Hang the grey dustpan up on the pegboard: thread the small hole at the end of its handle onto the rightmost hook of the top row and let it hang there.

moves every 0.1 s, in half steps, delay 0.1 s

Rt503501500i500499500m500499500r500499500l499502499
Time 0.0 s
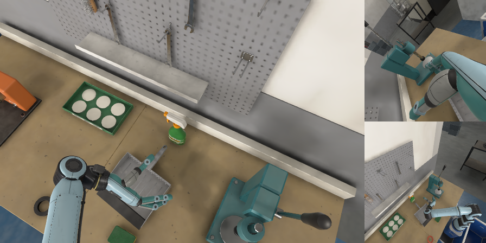C562 R485697298578535552541534415114t518487647i525624648m505625649r485625645l467623622e445648191

Rt498507501i501502499m500486501r500489502l497504498
Rt497513502i501493502r499486503l495504498
Rt497518502i500489503m500486501r499486502l495503498
Rt500518501m500486500r500487501l497504498
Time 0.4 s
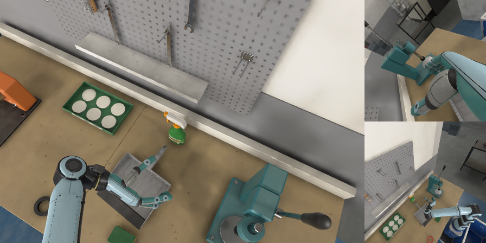C562 R485697298578535552541534415103t516496648i526621649m505612650r485614647l463626621e445648191

Rt502515499m500486499r500490500l498504497
Rt502511499m500487499r501492499l499504497
Rt501506499m500493499r500494499l499504497
Rr500495499
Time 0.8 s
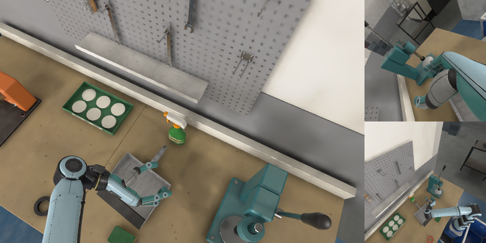C562 R485697298578535552541534415072t518515648i525613651m505596649r485601647l461629619e445648191

Rr500495498
Rl499504497
Rl498504497
hold
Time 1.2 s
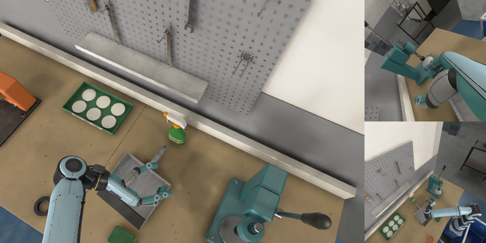C562 R485697298578535552541534415069t518517648i525613651m505595649r485595645l460633616e445648191

Rl499504497
Rl499504497
R499502502l499504497
R495514512494496500500l499503496
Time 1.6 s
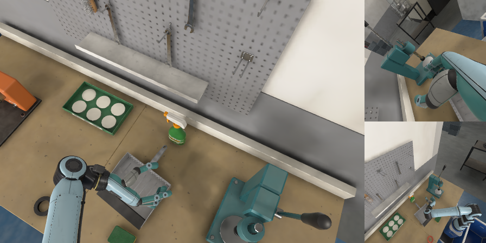C562 R485697298578535552541534415069t518517648i525613651m505595649r485595645l458638611e445648191

R491530523487490499500l499503496
R486546534481484497500l499504496
R482558544476480496500l497507493
R476568551472478495500l498506494
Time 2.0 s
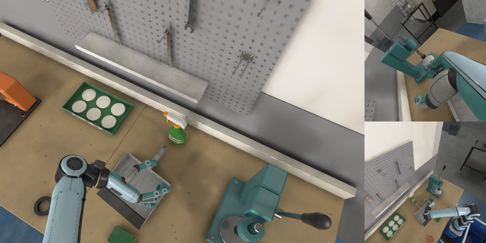C562 R483702303575538553546527416069t518517648i525613651m505595649r485595645l456642607e444648194

R475576558470474495500l499503496
R473576558470474495500l499503496
R474578560468474496500l499503496
R472580563468474494500l499503496
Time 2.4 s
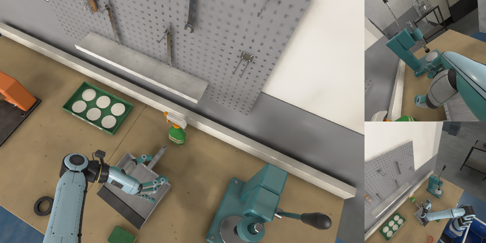C562 R479715313569546556559511420069t518517648i525613651m505595649r485595645l455646602e441651203

R473582564468472496500l499502497
R471584567468472496500
R471584565470474495500l500499501
R470582563472476495500l501498502
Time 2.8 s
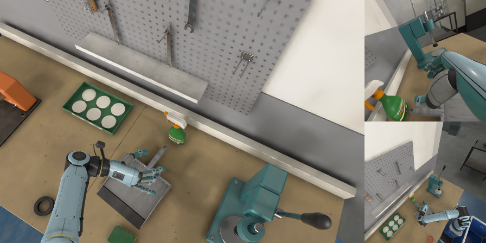C562 R474730324561555556571494429069t518517648i525613651m505595649r485595645l454649598e438656215

R473574558474478496500
R479560547481482497500l500499501
R486544534485486498500
R492526518
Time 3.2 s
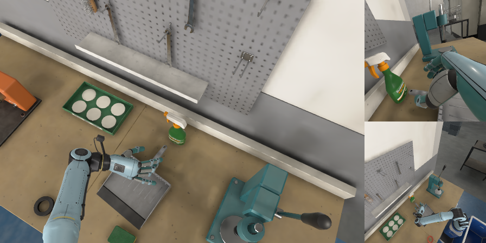C562 R469743334556562555578482440069t518517648i525613651m505595649r485595645l454647601e435662225

R496510509
hold
hold
hold
R512510499
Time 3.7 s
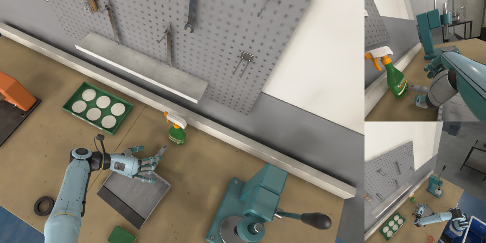C562 R469745336555563555579481442069t518517648i525613651m505595649r485595645l454647601e434664228

R525522500500502502500
R537536501500504502500
R538544503
R530550505
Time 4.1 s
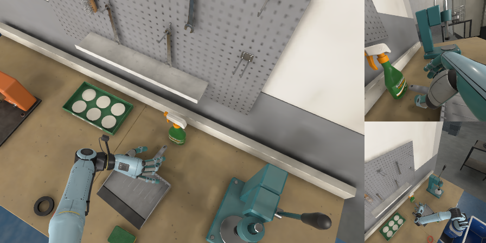C562 R473749336555563554579481441069t518517648i525613651m505595649r485595645l454647601e435664229

R520552505
R512544505
R508536506
R506526507
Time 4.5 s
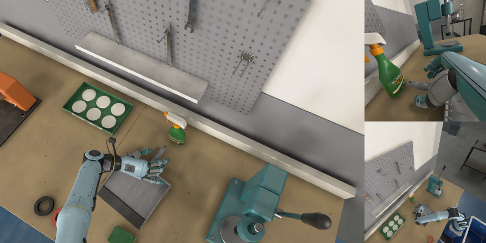C562 R476757337556563554579481441069t518517648i525613651m505595649r485595645l454647601e436667233

R505522505
hold
hold
hold
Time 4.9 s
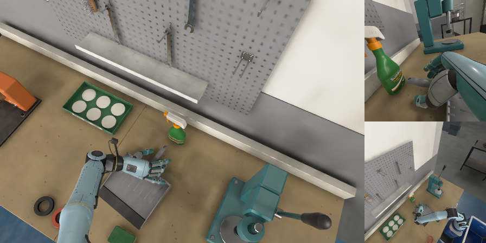C562 R477761337555563554579481441069t518517648i525613651m505595649r485595645l454647601e436669236

hold
R500500500t500514500i500502499m500493501r500491501
Rt498519500i501485502m499491500r498489500
Rt500527497i503485502m500487497r498486498
Rt502527495i503485501m500487496r499487497
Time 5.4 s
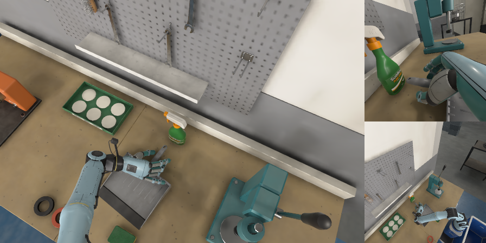C562 R477761337555563554579481441049t517531648i526606652m504588649r484587645l454647601e436669236

Rt504526493i501485500m501487495r500487496
Rt504525492i500485499m500488495r501487496
Rt504525491i499486499m500488495r501488495l501499501
Rt504525491i499486498r502488495l502499502
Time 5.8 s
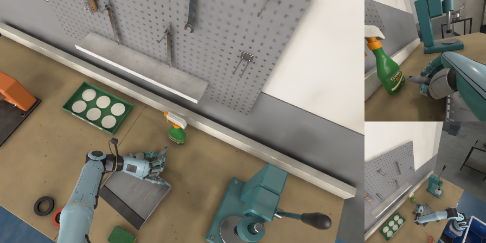C562 R477761337555564554579481441018t519548646i528586653m504581647r484571640l454647600e436669236

Rt504525490i498486497r502489494l503498503
R500500500502502500500t503525490r502489494l504498504
Rt502525490r502489494l504497504
hold
hold
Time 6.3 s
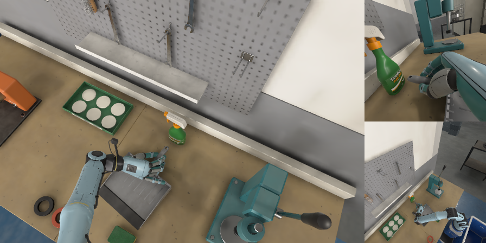C562 R477761337556563554578481441016t519548647i527584652m504580647r485567638l454647601e436669236

R498486499503500497500
R497472495509500494500
R491454490516500490500
R488442484521500485500
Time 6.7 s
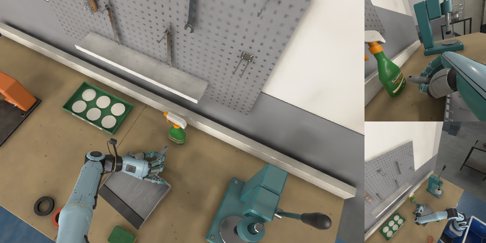C562 R477758337557560556578481440016t519548647i527583652m504580647r485567638l455647601e436669235

R482428476526500481500
R478418470530500478500
R475410465533500475500
R472410462533500475500
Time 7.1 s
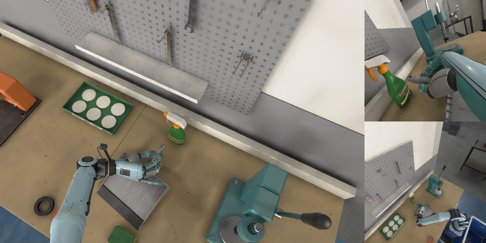C562 R474745333563543564576481437016t519548647i527583652m504580646r485567638l455647601e434666230

R467406459533500475500
R467404459531502476500
R470404462526502479500
R475410467521502485500
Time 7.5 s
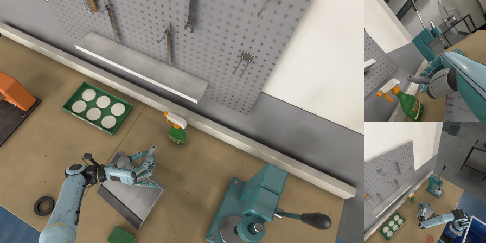C562 R469728327568520570573483434016t520548647i527583652m504580646r485567639l455647601e433662223

R481422474516500488500
R485436481512500491500
R493460487
hold
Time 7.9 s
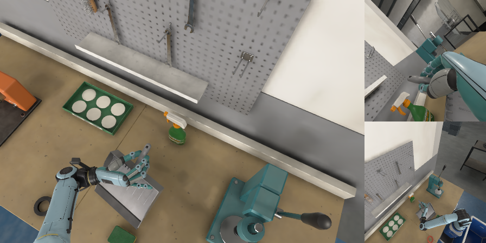C562 R465714322570508571572484432016t520548647i527583652m504580646r485567639l455647601e432659216

hold
hold
hold
R508480498498498500500
R520460497498496500500
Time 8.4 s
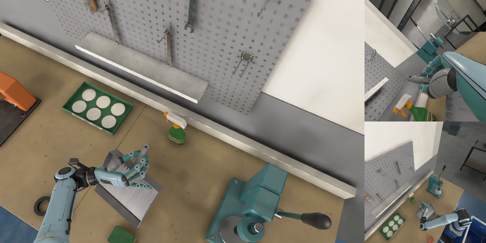C562 R465713322570507571571484432016t520548647i527583652m504580646r485567639l455647601e433658216

R533434494498494500500
R542420494496492499500
R549404492496492499500
R553396491496492499500
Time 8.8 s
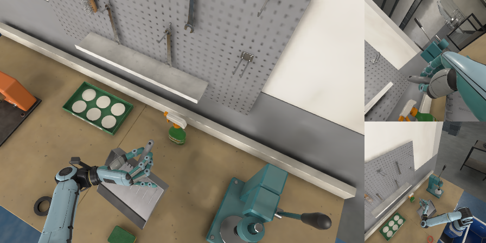C562 R471702321567507574574482435016t520548647i527583652m504580646r485567639l455647601e436655209

R557390490496490499500
R555390490496490499500
R555388490496490499500
R554390493496490499500
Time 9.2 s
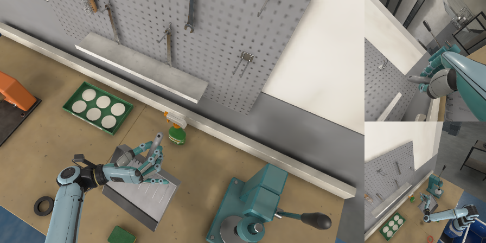C562 R480683320563508577577481439016t520548647i527583652m504580646r485567639l455647601e442650196

R554388493498490499500
R552386493497490497500
R548384494495490497500
R546382495495490497500
